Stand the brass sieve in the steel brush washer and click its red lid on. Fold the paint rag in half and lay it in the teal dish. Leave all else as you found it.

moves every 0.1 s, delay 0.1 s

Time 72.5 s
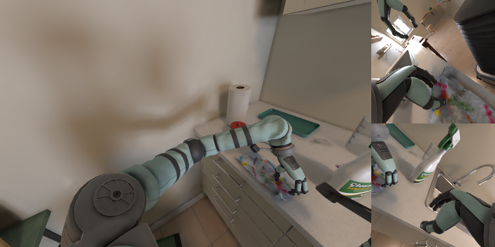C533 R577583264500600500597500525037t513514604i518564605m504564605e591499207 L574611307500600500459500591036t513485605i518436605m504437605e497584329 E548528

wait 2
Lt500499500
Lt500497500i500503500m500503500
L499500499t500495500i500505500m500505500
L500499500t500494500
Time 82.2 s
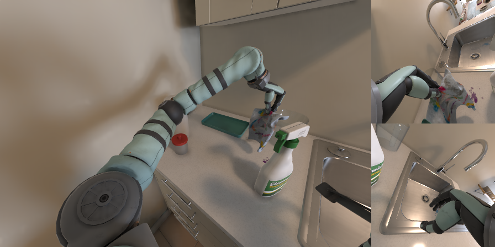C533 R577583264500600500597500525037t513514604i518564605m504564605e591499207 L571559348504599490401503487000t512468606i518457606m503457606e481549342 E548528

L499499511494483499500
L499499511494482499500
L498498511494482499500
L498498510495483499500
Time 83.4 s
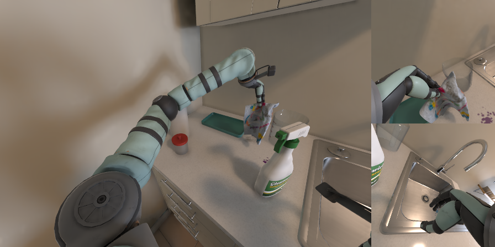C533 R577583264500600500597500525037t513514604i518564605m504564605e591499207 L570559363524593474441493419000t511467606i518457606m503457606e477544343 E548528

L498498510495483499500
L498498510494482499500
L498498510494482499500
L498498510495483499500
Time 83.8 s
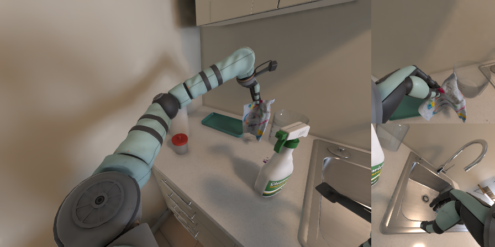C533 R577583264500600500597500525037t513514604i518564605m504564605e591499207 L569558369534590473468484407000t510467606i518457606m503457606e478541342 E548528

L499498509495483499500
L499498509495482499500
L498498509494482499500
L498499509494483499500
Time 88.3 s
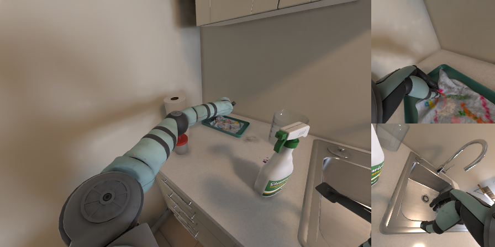C533 R577583264500600500597500525037t513514604i518564605m504564605e591499207 L537609420524593527564506423000t509467605i518458605m502456606e485559341 E548528

L498499501t504509499i500485501m500486500
Lt503519499i500480500m499483499
L497498500t504522499i499480499m499483499
L497498500t501516500i499486499m500485499
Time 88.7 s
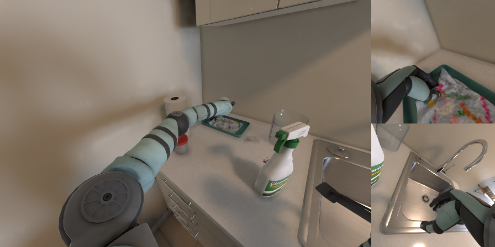C533 R577583264500600500597500525037t513514604i518564605m504564605e591499207 L537609420524593527564506423011t512471604i518448606m504447605e485560341 E548528

L497498500t500506500i500494500
L497497500i500499500m500498500
L497497500m500502500
L498496500t500499500m500503501
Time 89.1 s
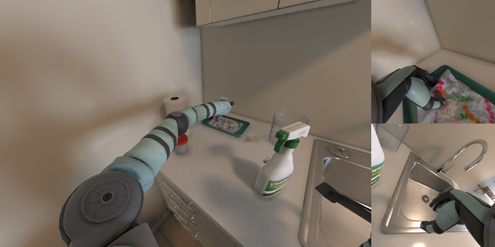C533 R577583264500600500597500525037t513514604i518564605m504564605e591499207 L536609421524593527564506423039t513486604i518435605m503433605e485560341 E548528

L499487499e503493500
L499476497e499487501
L497467492m500501500e490483503
L494460488
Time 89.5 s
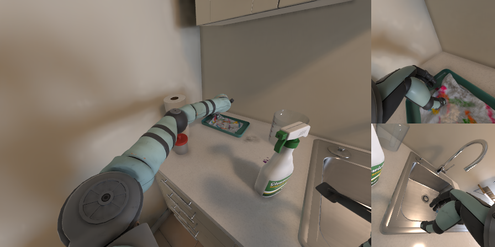C533 R577583263500600500597500525037t513514604i518564605m504564605e591499206 L535604422524593527564506423037t513485604i518436605m503436605e484556341 E548528

L492459483
L490459479
L490461478
L491463479
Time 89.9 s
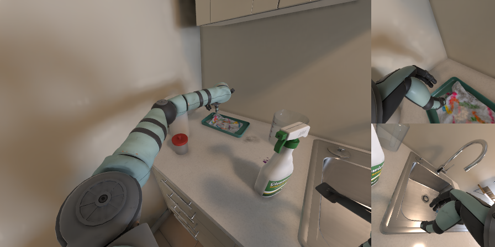C533 R577583264500600500597500525037t513514604i518564605m504564605e591499207 L532587416524593528564506423037t513485604i518436605m503436605e473547344 E548528

L493470482
L495477487
L497487493
hold
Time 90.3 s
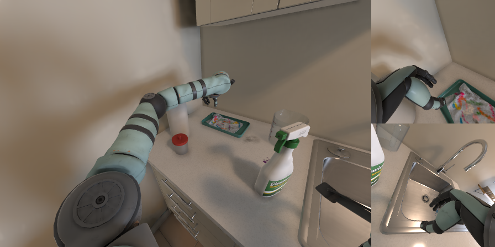C533 R577583264500600500597500525037t513514604i518564605m504564605e591499207 L529575409524593528564506423037t513485604i518436605m503436605e467541344 E548528

hold
hold
hold
hold
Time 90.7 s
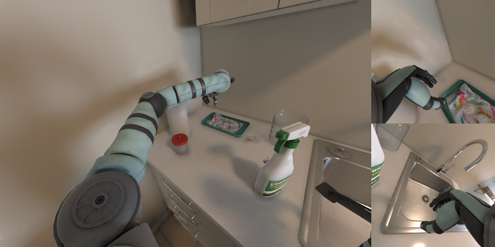C533 R577583264500600500597500525037t513514604i518564605m504564605e591499207 L529574408524593527564506423037t513485604i518436605m503436605e466541344 E548528

L500497498
hold
hold
L500498498
hold
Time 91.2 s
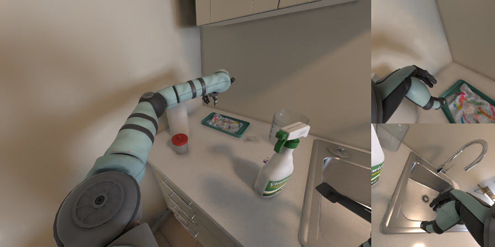C533 R577583264500600500597500525037t513514604i518564605m504564605e591499207 L529574408524593527564506423037t513485604i518436605m503436605e466541344 E548528

hold
hold
hold
hold
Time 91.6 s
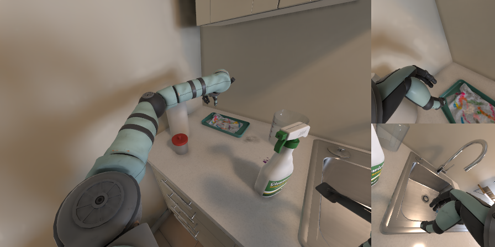C533 R577583264500600500597500525037t513514604i518564605m504564605e591499207 L529574408524593527564506423037t513485604i518436605m503436605e466541344 E548528

done
